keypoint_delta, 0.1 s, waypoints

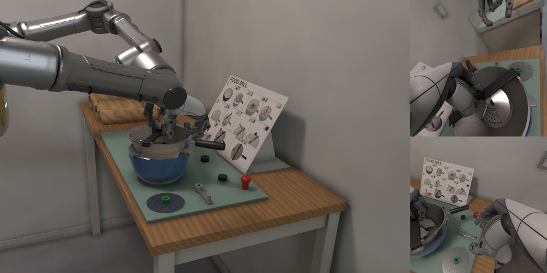R -46 322 912, -17 90 39, 92 0 40, 45, tips 14 20 134, 26 81 135, 7 81 136, -11 43 71. L -130 388 1128, 1 100 0, -93 0 36, 19, tips 16 -33 134, 24 -68 135, 5 -67 135, -12 -47 60. Base. Camera 560, 1 34 94, 100 -4 0

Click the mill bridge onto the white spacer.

R500500500495500498503500501t500500500r500500500 L500499500496500501504500498t500501500i500499501m500499500r500500500 B500500500
